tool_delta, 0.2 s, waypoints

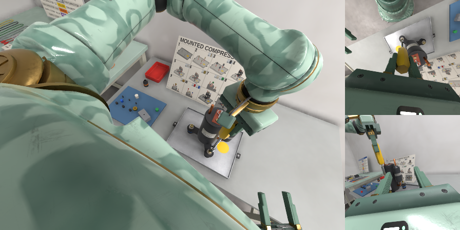R 289 449 -2, -3 -25 97, 100 -1 3, 60. L 161 344 169, 0 100 0, -43 0 90, 28. Base. Head 44 59. Camera 664, 0 86 51, 100 0 0

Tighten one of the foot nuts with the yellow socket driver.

R500500500501500500499 L502500502500500500472 B500500500 E499500
